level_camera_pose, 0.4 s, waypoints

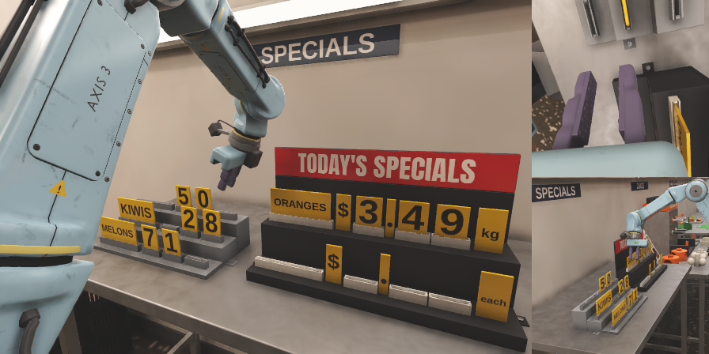R -85 152 643, -38 90 19, 45 0 89, 22. Base. Camera 357, -1 22 98, 100 3 0
R479538411462590519545500589022 B500500500

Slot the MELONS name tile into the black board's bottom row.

R443545422461590520545500589022
